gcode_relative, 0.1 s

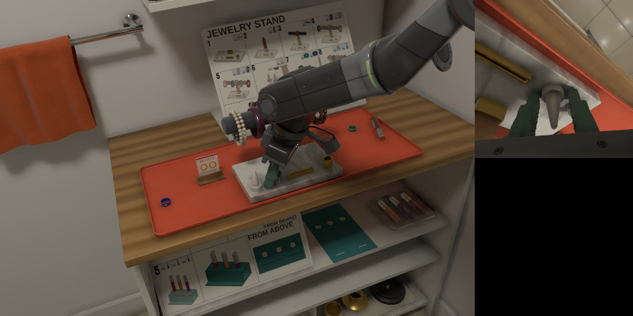R 373 402 39, 9 30 -95, -95 30 0, 34. Base. Camera -316 321 569, 81 18 -56, 15 -98 -11

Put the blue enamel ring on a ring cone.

G91 G1 X-0.5 Y-3.5 Z12.2
